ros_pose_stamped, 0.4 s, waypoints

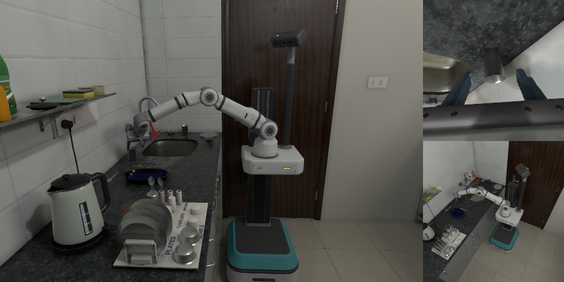R 152 -760 957, -49 -40 -78, 57 -82 6, 72. Base. Camera 1587 -224 1419, -96 -6 -29, -6 100 -2
pose: {position: {x: 0.1522, y: -0.7601, z: 0.9569}, orientation: {x: 0.902, y: 0.272, z: -0.310, w: 0.127}}
gripper: {position: 0.0722}
base: {forward: 0.0000, left: 0.0000, turn_left: 0.000}

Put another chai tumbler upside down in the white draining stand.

pose: {position: {x: 0.1219, y: -0.7752, z: 0.9456}, orientation: {x: 0.867, y: 0.316, z: -0.363, w: 0.130}}
base: {forward: -0.0001, left: 0.0000, turn_left: 0.000}
